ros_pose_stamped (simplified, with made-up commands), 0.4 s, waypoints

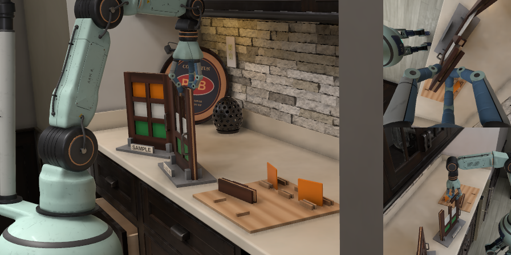R 454 -12 298, -5 5 -100, 84 -54 -7, 12, tips 0 -21 147, 7 9 142, -6 9 142. Base. Camera -1045 -1320 615, 74 64 -22, 64 -76 -5
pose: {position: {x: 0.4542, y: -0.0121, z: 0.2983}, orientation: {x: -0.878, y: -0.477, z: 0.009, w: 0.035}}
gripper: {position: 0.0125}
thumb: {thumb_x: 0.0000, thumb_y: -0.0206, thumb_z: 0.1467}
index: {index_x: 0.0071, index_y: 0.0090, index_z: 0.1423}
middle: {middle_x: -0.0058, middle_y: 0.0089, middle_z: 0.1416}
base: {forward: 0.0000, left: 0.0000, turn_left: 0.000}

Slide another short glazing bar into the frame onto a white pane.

pose: {position: {x: 0.4530, y: -0.0137, z: 0.2893}, orientation: {x: -0.878, y: -0.477, z: 0.010, w: 0.035}}
gripper: {position: 0.0001}
thumb: {thumb_x: 0.0000, thumb_y: -0.0111, thumb_z: 0.1424}
index: {index_x: 0.0016, index_y: 0.0042, index_z: 0.1390}
middle: {middle_x: -0.0017, middle_y: 0.0041, middle_z: 0.1385}
base: {forward: 0.0000, left: -0.0002, turn_left: 0.000}
